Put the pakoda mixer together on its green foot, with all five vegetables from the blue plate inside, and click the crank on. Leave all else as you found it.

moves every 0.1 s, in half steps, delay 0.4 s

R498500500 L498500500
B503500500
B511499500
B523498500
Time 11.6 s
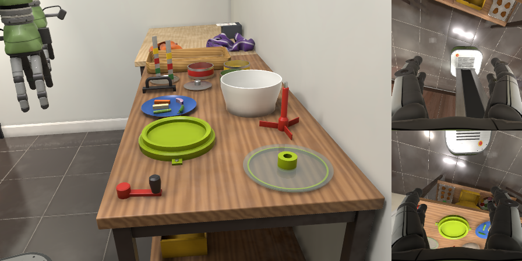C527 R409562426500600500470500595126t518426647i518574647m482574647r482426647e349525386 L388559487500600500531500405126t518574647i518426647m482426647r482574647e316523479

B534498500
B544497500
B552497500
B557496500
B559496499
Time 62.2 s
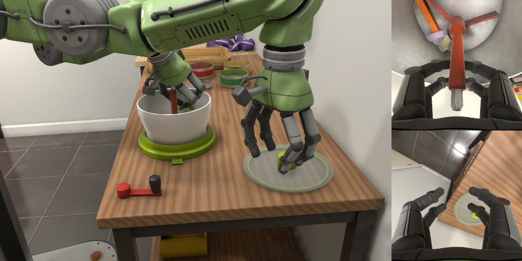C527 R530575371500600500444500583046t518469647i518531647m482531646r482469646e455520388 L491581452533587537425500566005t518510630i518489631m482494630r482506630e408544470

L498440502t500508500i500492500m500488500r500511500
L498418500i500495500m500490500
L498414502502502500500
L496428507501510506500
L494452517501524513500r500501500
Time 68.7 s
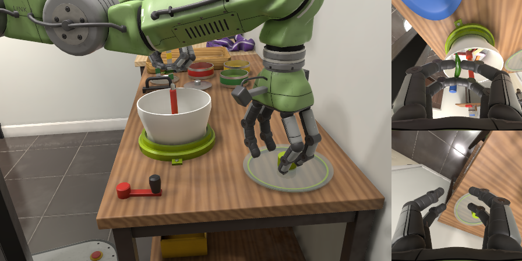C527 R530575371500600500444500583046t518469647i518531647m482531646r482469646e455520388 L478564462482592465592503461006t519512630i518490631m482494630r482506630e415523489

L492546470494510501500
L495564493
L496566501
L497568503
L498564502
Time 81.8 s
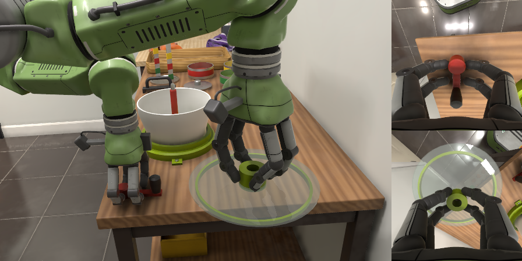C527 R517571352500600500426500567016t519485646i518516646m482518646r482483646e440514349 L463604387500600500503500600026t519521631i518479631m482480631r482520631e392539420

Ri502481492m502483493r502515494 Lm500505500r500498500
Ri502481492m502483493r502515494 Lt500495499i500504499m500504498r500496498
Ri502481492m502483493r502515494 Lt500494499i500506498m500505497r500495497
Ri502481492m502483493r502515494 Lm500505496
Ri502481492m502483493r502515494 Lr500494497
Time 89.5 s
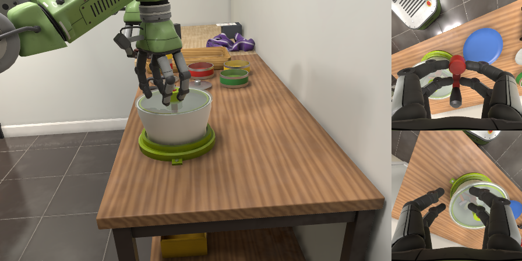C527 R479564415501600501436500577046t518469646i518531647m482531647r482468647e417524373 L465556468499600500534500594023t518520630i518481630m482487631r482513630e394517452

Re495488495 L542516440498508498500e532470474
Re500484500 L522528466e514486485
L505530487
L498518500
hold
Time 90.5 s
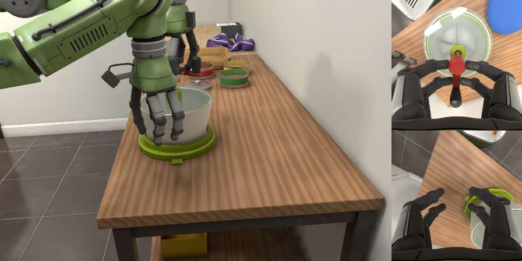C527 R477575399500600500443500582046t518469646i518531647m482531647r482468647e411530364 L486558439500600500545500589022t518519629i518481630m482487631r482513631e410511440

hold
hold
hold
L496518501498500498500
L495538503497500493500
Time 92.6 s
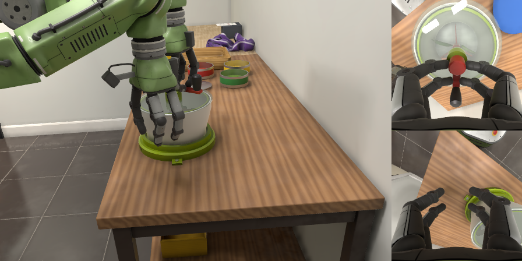C527 R477575399500600500443500582046t518469646i518531647m482531647r482468647e411530365 L486569440503600499545499589025t518521629i518480630m482486631r482514631e408518441

L496454499503500507500i500501501m500496500r500504500
L496462499
L498484500i500501500
hold
L498498502
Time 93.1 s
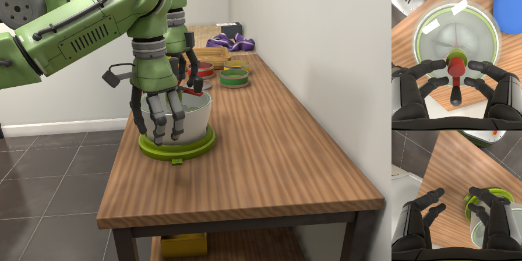C527 R477575399500600500443500582046t518469646i518531647m482531647r482468647e411530364 L486568441502600499545500589035t518526630i518474630m482477631r482523631e408517441

Lt500497500i500503500m500503499r500497500
Lt500495500i500505500m500506499r500495500
L498500500i500505500m500505500r500495500
L498502500t500497500i500505500m500505500r500495500
Lt500498500i500505500m500505500r500495500
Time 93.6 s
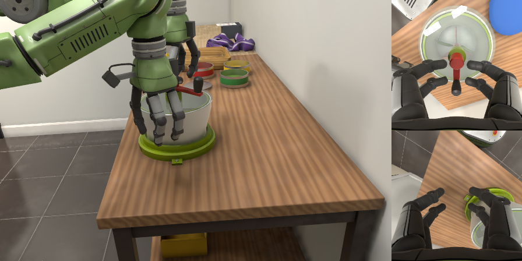C527 R477575399500600500443500582046t518469646i518531647m482531647r482468647e411530364 L486563440500600500545500589033t518524630i518476631m482475631r482524631e410514441

L496502501t500498500i500505500m500505500r500495500
Lt500497500i500505500m500505500r500495500
Lt500497500i500505500m500505500r500495500
L498500500t500496500i500505500m500505500r500495500
L498502500t500496500i500505500m500505500r500495500
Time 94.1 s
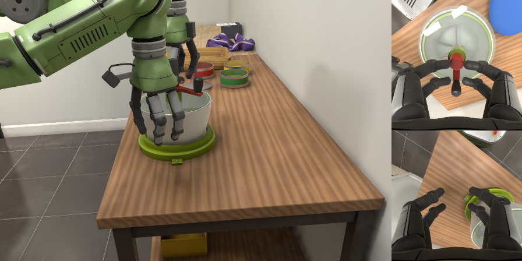C527 R477575399500600500443500582046t518469646i518531647m482531647r482468647e411530364 L486564440500600500545500589021t518519630i518482631m482482631r482518631e410514441

L498502500t500501500i500505500m500505500r500495500
L498504500i500505500m500505500r500495500
Li500505500m500505500r500495500
L496508499t500496499i500503499m500503498r500496498
L496512499t500494498i500503498m500504496r500495496
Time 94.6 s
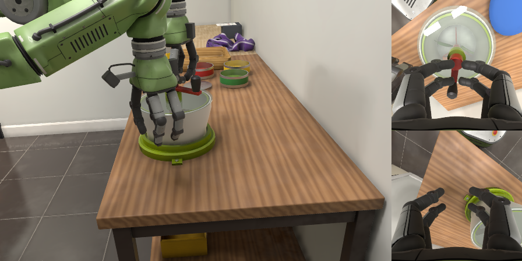C527 R477575399500600500443500582046t518469646i518531647m482531647r482468647e411530364 L486564441500600500545500589009t518515631i518489630m482489631r482511631e410514441

L496516499t500494498i500503498m500505496r500495496
L496520499
L496522499t500497501m500505498
L495526497
L495530497
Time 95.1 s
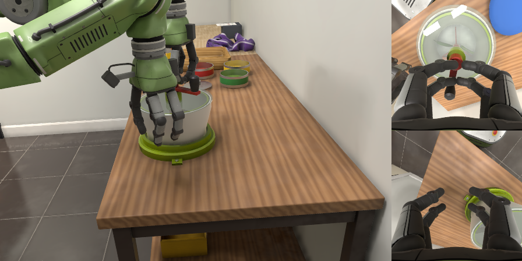C527 R477575399500600500443500582046t518469646i518531647m482531647r482468647e411530365 L486565441500600501545499589003t518514629i518495628m482494630r482506630e410515441

L493532496
L493536496
L491540494
L491544494
L491548494
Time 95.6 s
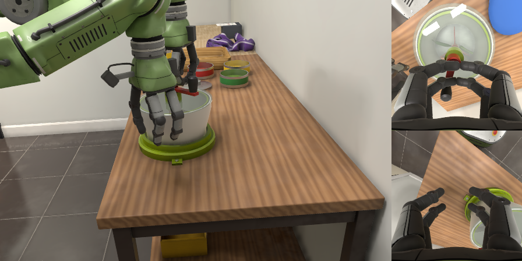C527 R477575399500600500443500582046t518469646i518531647m482531647r482468647e411530365 L487566441501600501545499589000t518512627i518497625m482494630r482506630e410515441

L491552494
L502502500500500500500
hold
hold
Li500501502m500505498r500495498
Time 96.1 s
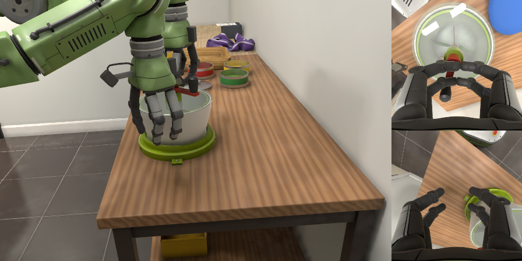C527 R477575399500600500443500582046t518469646i518531647m482531647r482468647e411530365 L487566441501600501545499589000t518512625i518497623m482494630r482506630e411515441

Lt500498499m500506497r500494497
Lt500498500m500505498r500495498
L496506499t500497499i500501502m500506497r500494497
R493500496t500496500i500503500m500504500r500497500 L498500500i500500503m500506498
R469500483t500491500i500509500m500509500r500491500 L498474500t500505505i500491509m500496504r500504504
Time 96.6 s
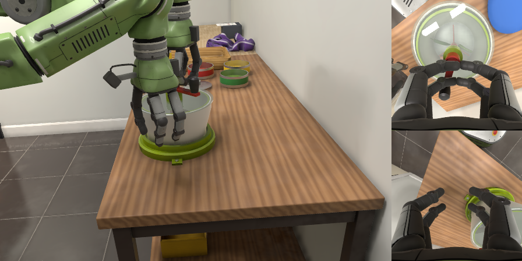C527 R478575399500600500443500582046t518469646i518531647m482531647r482468647e411530365 L488566441501600501545498589000t518511629i518498625m482494630r482506630e411514441

R445498472t500491500i500509500m500510500r500491500 L492448508500498500500t500519511i500475513m500478510r500522510
R435496467m500507500 L479434538500490500500t500529512i500464513m500466511r500533511
R442496473 L461440573500482500500i500469508m500470508r500530508
R466498486 L451458604500476500500
L447472621500474500500
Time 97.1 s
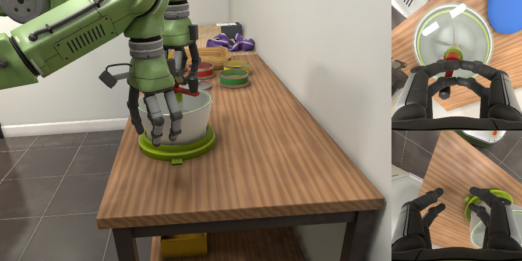C527 R476575399500600500443500582050t518467646i518533647m482533647r482467647e408531363 L488565441501600501545499589000t518511630i518498627m482494631r482506630e411514441

L445486629500472502500
L446496627500470502500
L444506627500470502500t500501500
L442514623502472500500
L445532611502474500500
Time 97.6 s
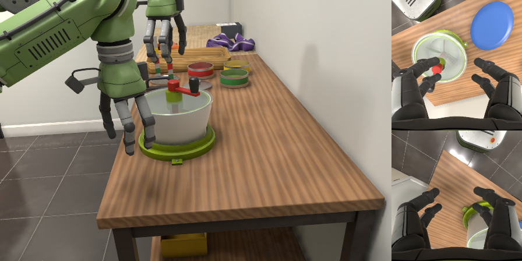C527 R464575392500600500443500582065t518460646i518540647m482541647r482459647e399533358 L479551461501600501530498595064t518540643i518460642m482460643r482540643e405511449

L453546594502478500500
L470552563502484500500
L487544532502492500500
L496526509
hold
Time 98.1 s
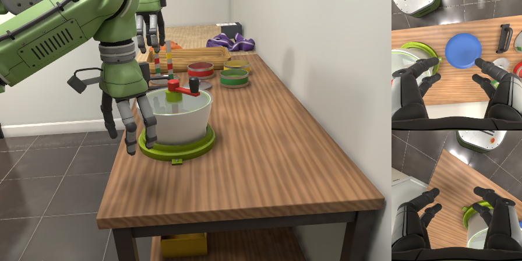C527 R465575393500600500443500582065t518460646i518540647m482541647r482459647e399533358 L465554493501600501505499600066t518541643i518459642m482459643r482541643e397514463

hold
hold
hold
hold
R498500500
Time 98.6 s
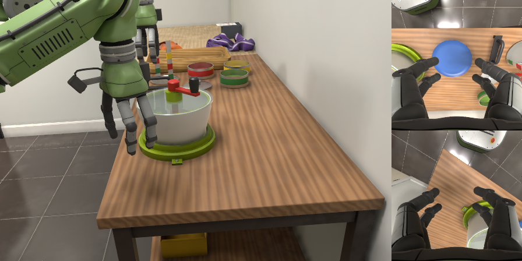C527 R465575393500600500443500582065t518460646i518540647m482541647r482459647e399533358 L461563502500600501498499600066t518541643i518459642m482459643r482541643e395519466

R498502500
hold
hold
R498498500
hold
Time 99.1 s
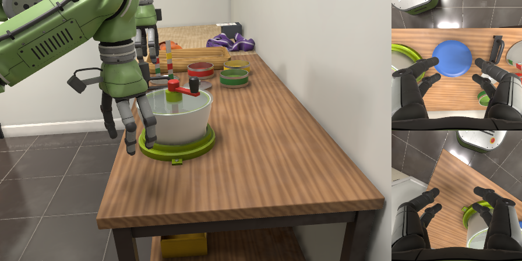C527 R465575393500600500443500582065t518460646i518540647m482541647r482459647e399533358 L461563502500600502498498600066t518541643i518459642m482459643r482541643e395519466

hold
hold
hold
hold
hold
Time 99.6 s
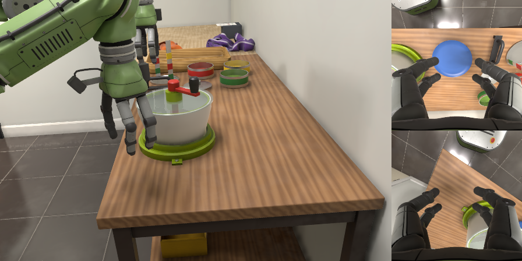C527 R465575393500600500443500582065t518460646i518540647m482541647r482459647e399533358 L461563502500600502498498600066t518541643i518459642m482459643r482541643e395519466

hold
hold
hold
hold
hold
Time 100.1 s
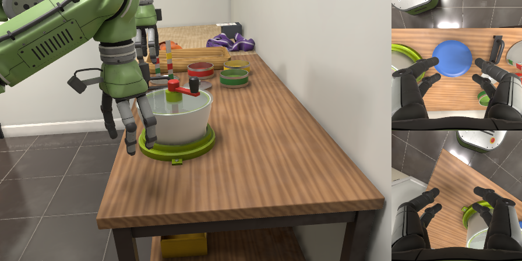C527 R465575393500600500443500582065t518460646i518540647m482541647r482459647e399533358 L461563502500600502498498600066t518541643i518459642m482459643r482541643e395519466

done
